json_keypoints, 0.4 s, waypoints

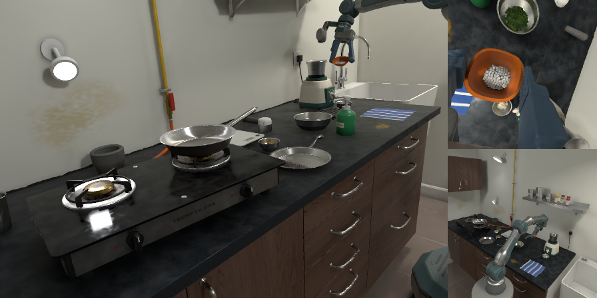R 698 73 275, 11 40 -91, 99 4 13, 80. Base. Camera -130 1591 435, 70 -64 -32, -69 -72 -9
{"arm": {"points": [685.1, 25.6, 384.6, 648.5, 71.2, 268.5, 747.4, 75.5, 282.0]}, "base": [0.0, 0.0, 0.000]}

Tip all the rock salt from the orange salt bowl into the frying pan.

{"arm": {"points": [705.6, 87.6, 385.1, 666.1, 128.3, 270.2, 754.3, 143.2, 280.5]}, "base": [0.0, -0.1, 0.000]}
